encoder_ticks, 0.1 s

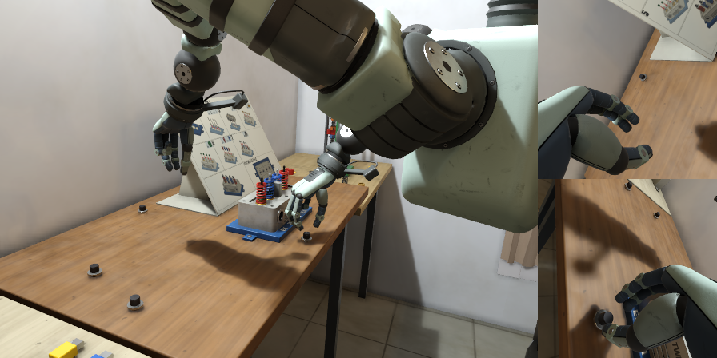R joints 111 20 51 126 21 20 -64, 367 19 41, 0 0 -100, 40 91 0, 25, tips 13 21 105, 20 58 105, 5 59 105, -9 33 55. L joints 142 50 42 123 54 10 -24, 488 248 172, 0 -1 -100, -100 -1 0, 26, tips 13 -20 104, 20 -58 105, 5 -59 105, -8 -34 55. Torso joints 713. Base. Camera -137 584 350, 72 -64 -27, -66 -75 3
3315,2276,2626,3480,2285,2271,1324,25,13,21,105,20,58,105,5,59,105,-9,33,55,3662,2621,2529,3449,2662,2166,1777,26,13,-20,104,20,-58,105,5,-59,105,-8,-34,55,713,0,0,2048

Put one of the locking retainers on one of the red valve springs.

3281,2272,2611,3464,2263,2292,1300,26,13,21,105,20,58,105,5,59,105,-9,33,55,3662,2621,2529,3450,2662,2166,1777,26,13,-20,104,20,-58,105,5,-59,105,-8,-34,55,714,0,0,2048
